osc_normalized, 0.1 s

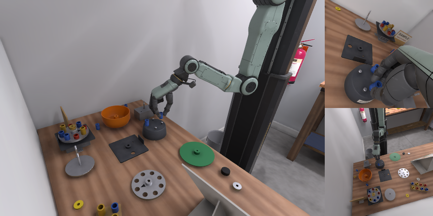R 495 -182 972, 0 -1 -100, 88 -48 0, 10, tips 19 39 148, 31 67 150, 8 70 149, -13 51 67. Base. Camera 969 372 1401, -57 -66 -48, -77 64 3

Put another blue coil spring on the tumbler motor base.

[-0.001, 0.021, -0.011, 0.000, 0.000, 0.000, 1.00, 0.000, 0.000, 0.000, 0.000, 0.000, 0.000, 0.000, 0.000, 0.000, 0.000, 0.000, 0.000, 0.000, 0.000, 0.000]
